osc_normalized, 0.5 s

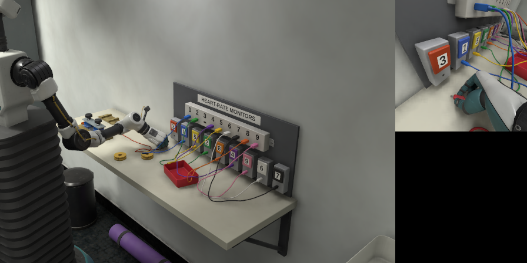R 528 -434 874, 53 3 -85, 5 -100 0, 0, tips 16 36 124, 16 56 126, 6 44 69, -10 40 61, -21 40 55. Base. Camera -1085 -1590 1829, 79 47 -41, 51 -86 1

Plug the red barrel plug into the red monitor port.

[0.000, 0.000, 0.000, 0.000, 0.000, 0.000, 1.00, -0.006, -0.031, 0.016, -0.014, 0.039, 0.019, 0.001, 0.002, -0.036, 0.002, 0.010, -0.027, -0.006, 0.009, -0.016, 0.000, 0.000, 0.000]
